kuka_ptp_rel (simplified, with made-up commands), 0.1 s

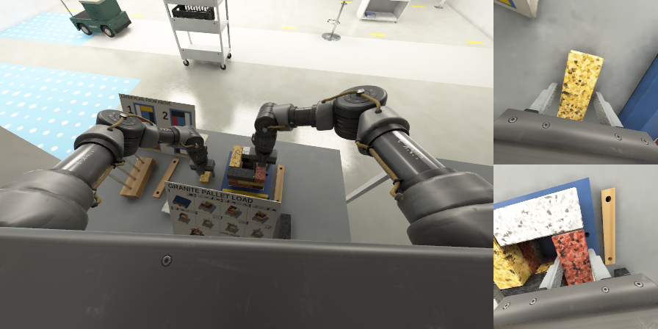R joints 79 3 -111 79 -67 -7 -8, 502 -48 147, 0 0 -100, -10 -99 0, 45. L joints 69 19 -121 67 -48 -4 -41, 524 235 20, 0 0 -100, -5 -100 0, 68. Torso joints 922. Base. Camera 119 3 802, 52 2 -86, 4 -100 0

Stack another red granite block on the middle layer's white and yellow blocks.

R: PTP_REL {A1 -0.08, A2 -0.06, A3 -0.06, A4 -0.21, A5 0.08, A6 0.00, A7 -0.13}
R: GRIP(34.9)
L: PTP_REL {A1 -0.04, A2 -0.08, A3 -0.02, A4 -0.20, A5 0.00, A6 0.13, A7 -0.08}
